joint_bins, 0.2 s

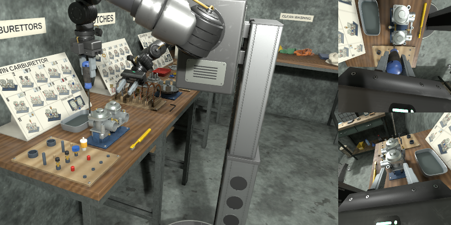R joints 62 59 -98 120 -12 8 -126, 418 -129 1008, 13 90 -42, 99 -15 0, 48. L joints 114 14 -107 109 -69 19 75, 473 84 1138, -2 -4 -100, -94 33 0, 33. Torso joints 851. Base. Camera -19 987 1428, 18 -90 -40, -97 -23 6

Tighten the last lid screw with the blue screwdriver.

128 128 128 128 128 128 128 110 128 129 127 130 130 123 210 0 129 128 128 128
